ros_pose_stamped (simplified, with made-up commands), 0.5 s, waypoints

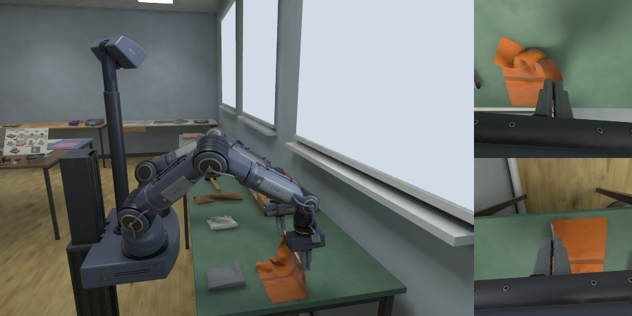R 572 -359 128, 8 0 -100, -100 1 -8, 2. L 573 -139 127, 7 -30 -95, 100 -1 8, 2. Base. Camera 198 -1098 688, 19 95 -25, 98 -20 0
right_pose: {position: {x: 0.5725, y: -0.3593, z: 0.1277}, orientation: {x: -0.702, y: 0.711, z: -0.029, w: 0.029}}
right_gripper: {position: 0.0020}
left_pose: {position: {x: 0.5731, y: -0.1394, z: 0.1270}, orientation: {x: 0.705, y: 0.692, z: -0.080, w: 0.133}}
left_gripper: {position: 0.0019}
base: {forward: 0.0000, left: 0.0000, turn_left: 0.000}

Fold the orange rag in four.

right_pose: {position: {x: 0.5931, y: -0.3584, z: 0.1027}, orientation: {x: -0.703, y: 0.710, z: -0.024, w: 0.026}}
right_gripper: {position: 0.0000}
left_pose: {position: {x: 0.5937, y: -0.1385, z: 0.1020}, orientation: {x: 0.705, y: 0.687, z: -0.077, w: 0.157}}
left_gripper: {position: 0.0018}
base: {forward: 0.0001, left: -0.0009, turn_left: 0.000}
